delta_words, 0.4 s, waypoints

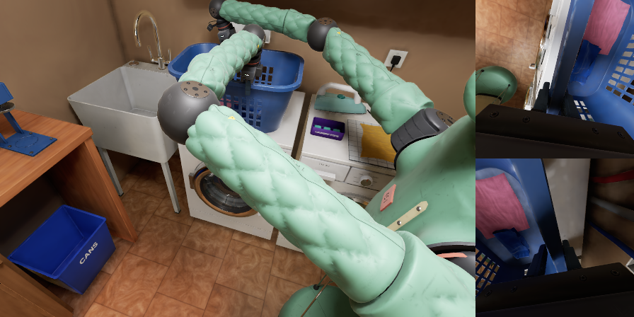R -13 452 1305, 32 94 6, 24 -15 96, 31. L 60 461 910, 1 98 18, 23 -18 96, 21. Camera 1549, 2 68 74, 100 -3 0

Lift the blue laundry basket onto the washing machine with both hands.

R left 2 down 5 away 4 tipaway 5 ccw 1 tipright 2 close 9 L left 1 up 1 near 2 tipaway 1 tipright 2 close 21
